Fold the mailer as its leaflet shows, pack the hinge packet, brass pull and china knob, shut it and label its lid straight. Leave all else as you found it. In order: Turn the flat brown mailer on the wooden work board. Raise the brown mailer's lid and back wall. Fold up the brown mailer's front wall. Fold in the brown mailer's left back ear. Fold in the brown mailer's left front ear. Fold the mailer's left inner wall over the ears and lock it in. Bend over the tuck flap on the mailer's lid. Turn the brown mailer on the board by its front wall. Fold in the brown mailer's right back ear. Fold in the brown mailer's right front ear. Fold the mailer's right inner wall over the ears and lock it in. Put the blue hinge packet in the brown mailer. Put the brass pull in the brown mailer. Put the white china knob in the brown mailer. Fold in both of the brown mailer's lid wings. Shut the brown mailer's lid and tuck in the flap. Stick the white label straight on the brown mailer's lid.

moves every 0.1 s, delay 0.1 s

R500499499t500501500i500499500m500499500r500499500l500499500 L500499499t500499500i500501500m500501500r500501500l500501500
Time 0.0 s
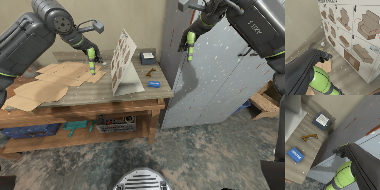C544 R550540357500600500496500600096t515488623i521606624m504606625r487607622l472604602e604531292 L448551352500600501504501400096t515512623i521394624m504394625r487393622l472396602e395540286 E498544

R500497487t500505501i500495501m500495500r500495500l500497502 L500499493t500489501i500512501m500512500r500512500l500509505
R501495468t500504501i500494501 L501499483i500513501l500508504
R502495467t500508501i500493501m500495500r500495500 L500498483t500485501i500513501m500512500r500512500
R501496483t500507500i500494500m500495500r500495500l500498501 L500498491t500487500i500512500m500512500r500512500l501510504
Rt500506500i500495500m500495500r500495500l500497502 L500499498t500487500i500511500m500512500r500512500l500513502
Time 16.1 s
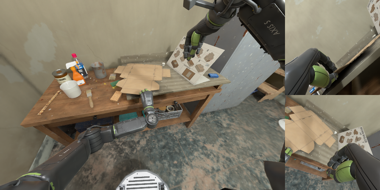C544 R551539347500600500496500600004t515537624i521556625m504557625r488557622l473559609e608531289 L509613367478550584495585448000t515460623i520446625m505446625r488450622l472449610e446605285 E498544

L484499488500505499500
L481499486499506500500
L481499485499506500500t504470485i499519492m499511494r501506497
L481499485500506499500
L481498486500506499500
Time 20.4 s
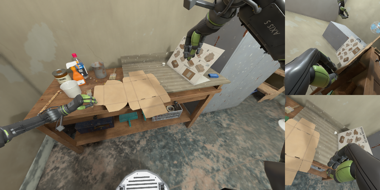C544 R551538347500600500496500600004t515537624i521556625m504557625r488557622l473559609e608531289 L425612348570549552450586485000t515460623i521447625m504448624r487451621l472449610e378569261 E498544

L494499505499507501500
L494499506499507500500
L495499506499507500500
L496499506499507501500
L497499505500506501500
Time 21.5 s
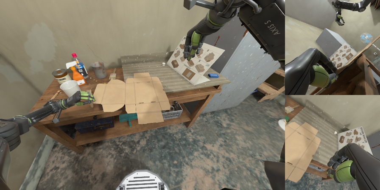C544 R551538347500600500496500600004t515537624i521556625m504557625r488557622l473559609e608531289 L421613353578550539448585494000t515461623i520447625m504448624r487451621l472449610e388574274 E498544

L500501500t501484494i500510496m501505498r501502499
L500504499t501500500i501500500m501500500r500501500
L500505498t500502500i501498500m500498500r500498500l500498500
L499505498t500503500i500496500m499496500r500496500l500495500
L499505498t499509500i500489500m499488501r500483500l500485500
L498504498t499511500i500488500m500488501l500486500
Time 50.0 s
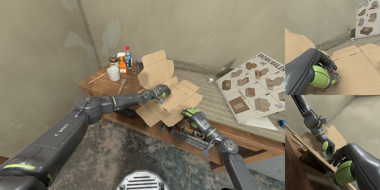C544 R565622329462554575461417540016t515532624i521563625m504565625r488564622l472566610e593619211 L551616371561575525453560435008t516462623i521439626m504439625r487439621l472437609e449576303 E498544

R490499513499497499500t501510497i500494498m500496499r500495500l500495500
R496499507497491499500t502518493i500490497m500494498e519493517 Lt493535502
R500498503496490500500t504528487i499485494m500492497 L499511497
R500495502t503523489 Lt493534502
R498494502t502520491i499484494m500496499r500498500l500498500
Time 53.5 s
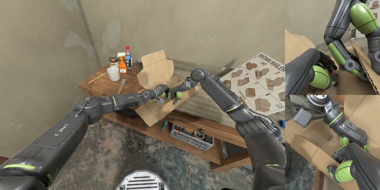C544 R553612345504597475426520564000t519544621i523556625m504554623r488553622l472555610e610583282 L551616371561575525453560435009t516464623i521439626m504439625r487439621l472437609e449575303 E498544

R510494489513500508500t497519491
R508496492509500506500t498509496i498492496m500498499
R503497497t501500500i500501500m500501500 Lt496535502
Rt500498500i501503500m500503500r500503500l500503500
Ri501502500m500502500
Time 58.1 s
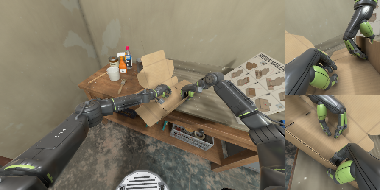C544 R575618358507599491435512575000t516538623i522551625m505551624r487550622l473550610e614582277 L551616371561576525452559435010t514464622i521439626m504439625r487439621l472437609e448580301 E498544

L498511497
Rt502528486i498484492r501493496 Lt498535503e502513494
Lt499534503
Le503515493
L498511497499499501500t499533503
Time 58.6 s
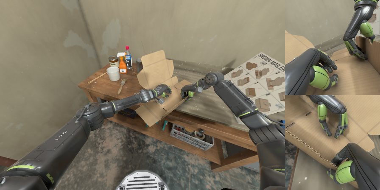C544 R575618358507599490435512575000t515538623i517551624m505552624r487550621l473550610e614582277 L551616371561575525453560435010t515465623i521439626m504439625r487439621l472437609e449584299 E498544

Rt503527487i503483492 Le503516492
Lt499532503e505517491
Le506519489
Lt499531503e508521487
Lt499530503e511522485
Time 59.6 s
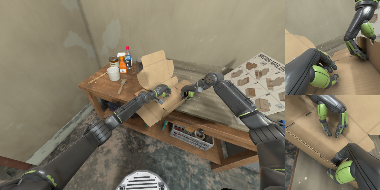C544 R576618358507599490435512575000t515538623i519551624m505552624r487550621l473550610e614582277 L551616371561575526454560435010t516464624i521439626m504439625r487439621l472437609e455599291 E498544

hold
L496492493t499513502i500503499m500502500r500504500l500504500e490497503
L491472489498501502500t500498499i499506498m500502499e479492508
L483463483497501504500t501478492i499512496m500505498e473494506
L477464475496501507500t504462484i499515494m500507496e473496503
L472473468494500509500t504470485i499513494m500507497e472497500
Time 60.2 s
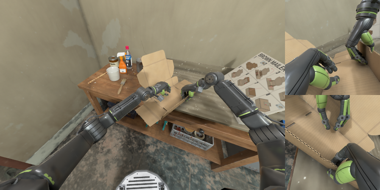C544 R575618358507599490435512575000t515538623i519551624m505551624r487549621l473550610e614582276 L545605365557579522450555433000t516458622i521447623m504443624r487443621l472441609e444597292 E498544

R498499499500501499500 L469479466493501510500t500509503i500495502m500496502
R494499499500506500500 L466484468494504511500t500510503i500497501m500496502
R489499499500511500500 L465487473495508511500t500510503i501496501m500496502e471488502
R488499500500513500500t501527487 L466491484497512508500t500498500i501501500m500501501e474488502
R488499500500513499500 L469494495499516505500t502486495i500507498m500504499e476487502
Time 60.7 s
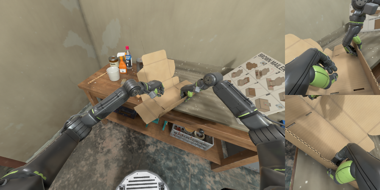C544 R573618358506599490443512581000t515538623i519551624m505551624r487549621l473550610e614583276 L527597349542590511437538433005t515462623i521442625m504442624r487443621l472441609e429593292 E498544

R488500501500514499500 L470496500501518503500t503476490i499513495m500507497
R488499501500513500500 L471496501501518502500t500507503i500498501m500499501
R492499500500508500500 L471497501501518502500t500507503i500498501m500498502
L473497501501517502500t500510503i500497501m500497502
L483497500501510502500i500499500m500499500
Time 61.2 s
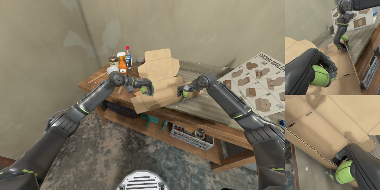C544 R568618358504599489460512591000t515538623i519551624m505551624r487549621l473550610e612584277 L512596349539592499416535458001t515460623i521444625m504444625r487443621l472441609e420587292 E498544

L494498499500504501500t500502501i500501500
Li500501500
hold
Lm500501500
hold
L499499498
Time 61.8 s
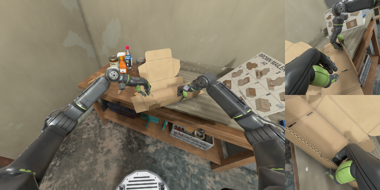C544 R568618358504599489460512591000t515538623i519551624m505551624r487549621l473550610e612584277 L509595349538593497413534463004t515463624i521444625m504444625r487443621l472441609e420586293 E498544

R499500498 L499498497
hold
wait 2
R498500499
R497500500 L498499499500499500500 B500500498
R495500501500499500500 L496499499 B500501496
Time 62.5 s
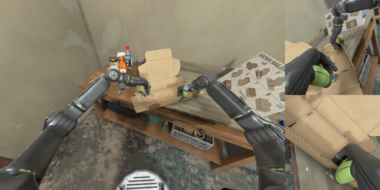C544 R568618358504599489460512591000t515538623i519551624m505551624r487549621l473550610e612584277 L509595349538593497413534463004t515463624i521444625m504444625r487443621l472441609e420586293 E498544

R494500501e497497505 L494499498500499500500 B501501494
R493500502500499499500 L493499498500498500500 B501501492
R492500503500498499500 L493499499 B501502490
R491500503500498500500 L492499498500498500500 B501502488
R489500503499498500500 L489499498500497500500 B501502487
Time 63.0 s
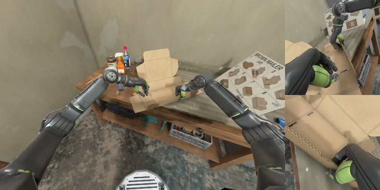C544 R564618360504599489457512590000t515538623i519551624m505551624r487549621l473550610e610584280 L506595349538593498414534461004t515463624i521444625m504444625r487443621l472441609e417587292 E498544

R488500503499497500500 L489499498501497500500 B501502486
R487500504500497499500 L489499497501497500500 B501503484
R486500504500497499500 L487499497500497500500 B502503482
R485500504500497500500 L486499497500497500500 B502503481
R483500505500496500500 L485499497500496500500 B502503480
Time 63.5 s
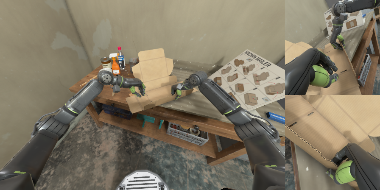C544 R558618363505599489452512587000t515538623i519551624m505551624r487549621l473550610e606585284 L500595348538593501417534456004t515463624i521444625m504444625r487443621l472441609e412587289 E498544

R483500505500496500500 L485499496500496500500 B502503479
R482500505500496499500 L485499496500496500500 B502503478
R482500504500496499500 L485499496500496500500 B502503478
R481500504500496500500 L484499495500496500500 B502504477
R481500504500495500500 L484499495500495500500 B502504476
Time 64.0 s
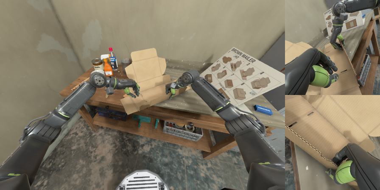C544 R548618365506599490446512583000t515538623i519551624m505551624r487549621l473550610e599585289 L491595346537593504421534449004t515463624i521444625m504444625r487443621l472441609e405588283 E498544

R481500504500495500500 L483499495500495500500 B502504476
R480500503500496500500 L484499494500496500500 B502503477
R480500503500496499500 L485499494500496500500 B502503476
R481500503500495499500 L485499494500495500500 B502504476
R482500502500496500500 L485499493500495500500 B502504476
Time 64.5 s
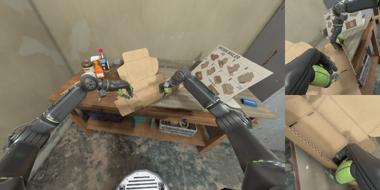C544 R537618368507599490438512578000t515538623i519551624m505551624r487549621l473550610e592585294 L483595344537593507426534443004t515463624i521444625m504444625r487443621l472441609e397588277 E498544

R481500502500496500500 L484499493500496500500 B502504477
R482500502500496500500 L485499494500496500500 B502503478
R483500501500496500500 L487498494500496500500 B502503479
R483500501500496500500 L488499493500496500500 B502503479
R485500501500496499500 L488499493500496500500 B501503480
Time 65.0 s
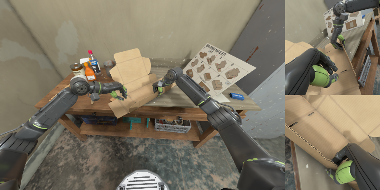C544 R527618369507599491432512573000t515538623i519551624m505551624r487548621l473550610e585584298 L475595341537592510431535437004t515463624i521444625m504444625r487443621l472441609e391587270 E498544

R486500500500497499500 L489499494500497500500 B501503481
R487500499500497500500 L490499494500497500500 B502503483
R488500500500497500500t500527487i501482491 L491499494500497500500 B502503484
R489500501500498500500 L492499495 B501502486
R490500500500498500500 L493499495500498500500 B501502487
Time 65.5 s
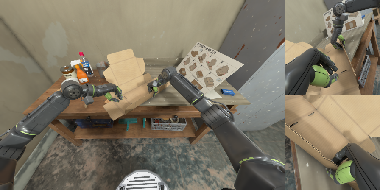C544 R519618370508599491428512568000t515538623i519551624m505551624r487548621l473550610e579584300 L468595338536592512435535432004t515463624i521444625m504444625r487443621l472441609e387586264 E498544

R492500499500498500500i500484492 L495499495500498501500 B501502489
R493500499 L496499496500498501500 B501502491
R495500499500499499500 L496499497500498500500 B500501493
R496500499 L497499497 B500501494
R498500499500499500500 B500500496
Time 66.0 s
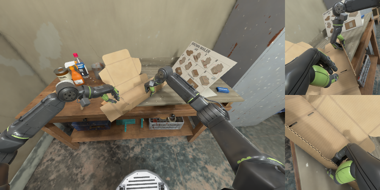C544 R515618370509599492426512566000t515538623i520552624m505551624r487548621l473550610e576583301 L465595336535593514437534430004t515463624i521444625m504444625r487443621l472441609e384584261 E498544

L500498499
hold
L501499499
hold
hold
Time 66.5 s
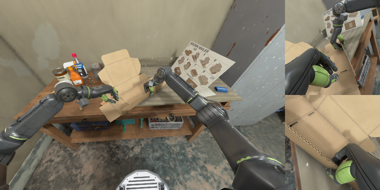C544 R514618370509599492425512565000t515538623i520552624m505551624r487548621l473550610e575583302 L465595336536592514437534430004t515463624i521444625m504444625r487443621l472441609e384584260 E498544

R501500499500500500500 L498499499
R501505499 L484503501502497500500
R501511499 L468506503504494499500
R501516499 L461508504505493499500
R501520499t504529486r501498499 L462508505505493499500
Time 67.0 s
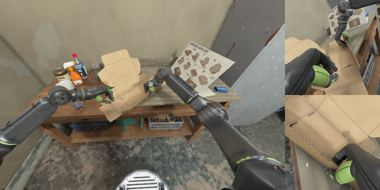C544 R514619371508599493425510565000t515538623i520551624m505550623r487547620l473550610e575584303 L453598338535591521443539428004t515463624i521444625m504444625r487443621l472441609e379582253 E498544

R502521499 L477505504
hold
hold
hold
hold
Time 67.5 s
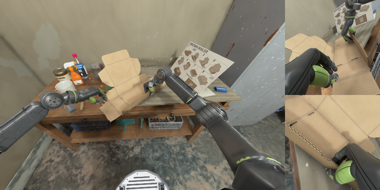C544 R514619372508600494425510566000t515537623i520550624m505550623r488547620l473550610e575584303 L447599340535590524446541427004t515463624i521444625m504444625r487443621l472441609e377580249 E498544

hold
L501501503
L502502505
L502502505
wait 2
L489510515501503498500
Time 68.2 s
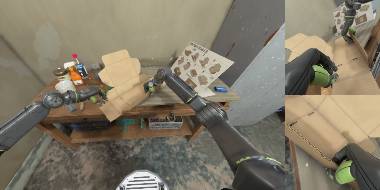C544 R514619372508600494425510566000t515537623i520550624m505550623r488547620l473550610e575584303 L447599340535590524446541427004t515463624i521444625m504444625r487443621l472441609e377581250 E498544

L477519527502507497500
L471523532503508496500
L472522532503508496500
L472522532503509496500
L475521532503509496500
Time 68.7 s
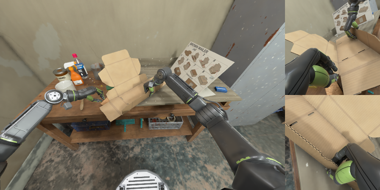C544 R514619372508600494425510566000t515537623i520550624m505550623r488547620l473550610e575584303 L435609354544587523440548436004t515463624i521444625m504444625r487443621l472441609e386591259 E498544

L487519532503507497500
L502516532502504498500
L518511531
L529505525500500501500
L529495503
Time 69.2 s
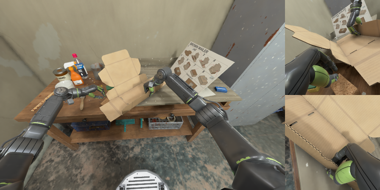C544 R514619372508599494425510566000t516537623i520550624m505550623r488547620l473550610e575584303 L436616370551583522436554444004t515463624i521444625m504444625r487443621l472441609e399593275 E498544

L524486481500498501500
L527487472503493504500
L532490474505489505500e476500466
L523494484504493503500e485497480
L510497495502498500500e495498494
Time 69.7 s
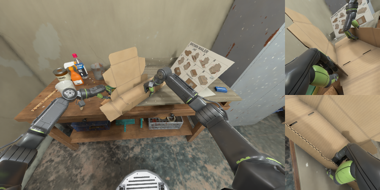C544 R514619372508599494425510566000t516537623i520550624m505550623r488547620l473550610e575584303 L450611360543585531440553440004t515463624i521444625m504444625r487443621l472441609e390594262 E498544

hold
hold
L512503501501493503500
L524506500503487505500
L528505500503486504500i501499501
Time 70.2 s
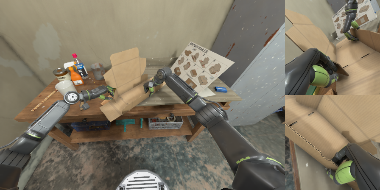C544 R514619372508599494425510566000t516537623i520550624m505549623r488547620l473550610e575584303 L454611359538585536443552437004t515463624i521444625m504444625r487443621l472441609e389594261 E498544

L527504502502486502500
L525504504501484501500
L522505507501482501500
L520505510500481501500m500499501
L517505512500481501500i499500499m500498501
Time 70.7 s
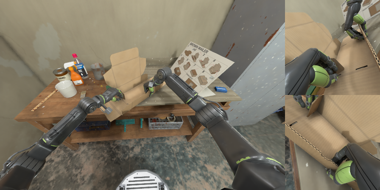C544 R514619372508600494425510566000t516537623i520550624m505550623r488547620l473550610e575584303 L467613361523585548462553424004t515463624i522443626m504445625r487443621l472441609e405609262 E498544

L515504514500480500500
L513504514499481500500
L511503515499481501500e544513510
L507502517499481501500e540507512
L506501519500481501500m500499500e531500517
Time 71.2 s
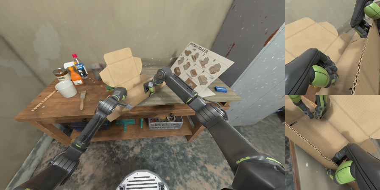C544 R514619372508600494425510565000t516537623i520550624m505550623r488547620l473550610e574584303 L473614367506585553492553416004t515463624i521443625m504444625r487443621l472441609e429619266 E498544

L504501521500481501500e522492522
L504502523500482501500e519487525
L505505525500483500500e520485526
L504506521500486500500e517487521
L502504512
